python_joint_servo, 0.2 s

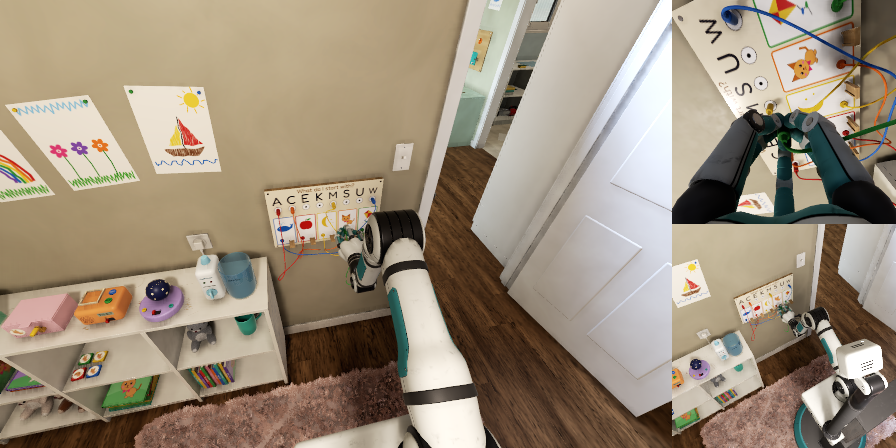R joints 4 64 95 -4 -69 -106, 827 -40 934, 100 -1 0, 0 95 -31, 10, tips 0 -11 147, 11 -3 147, 7 11 147, -8 13 147, -14 -4 146. Torso joints 702. Base. Head -12 40. Camera 25 168 1667, 75 -16 -64, -21 -98 0
arm.servo_j([0.076, 1.115, 1.655, -0.076, -1.197, -1.856])
arm.gripper.move(0.010)
arm.move_thumb(0.000, -0.011, 0.147)
arm.move_index(0.011, -0.003, 0.147)
arm.move_middle(0.007, 0.011, 0.147)
arm.move_ring(-0.008, 0.013, 0.147)
arm.move_little(-0.014, -0.004, 0.146)
torso.move(0.702)
base.move(0.000, 0.000, 0.000)
head.move(-0.208, 0.698)

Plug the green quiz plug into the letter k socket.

arm.servo_j([-0.010, 1.078, 1.643, 0.015, -1.148, -1.889])
arm.gripper.move(0.001)
arm.move_thumb(0.000, 0.005, 0.137)
arm.move_index(-0.011, 0.004, 0.132)
arm.move_middle(-0.005, -0.008, 0.133)
arm.move_ring(0.006, -0.008, 0.132)
arm.move_little(0.007, 0.003, 0.133)
